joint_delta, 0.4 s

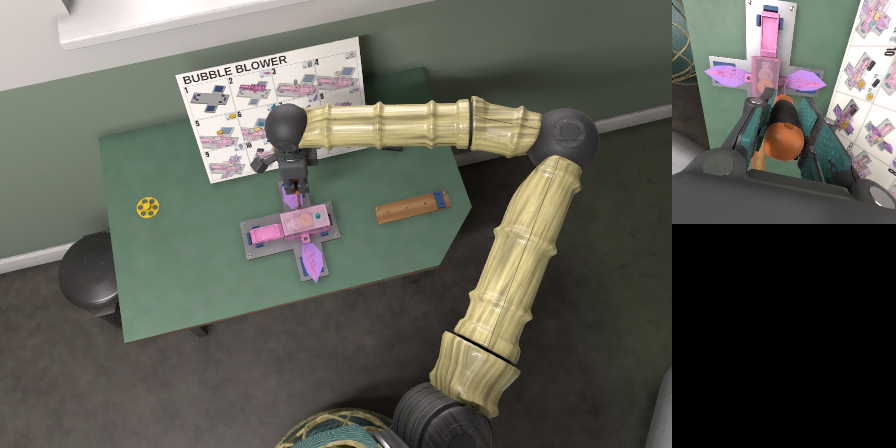R joints 119 64 60 117 100 82 -7, 643 -341 946, 0 0 -100, 83 -55 1, 30. Torso joints 580. Base. Camera 155 -78 2141, 28 -21 -94, -61 -79 0

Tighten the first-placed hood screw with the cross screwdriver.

R481500522495496505030490 B500500500
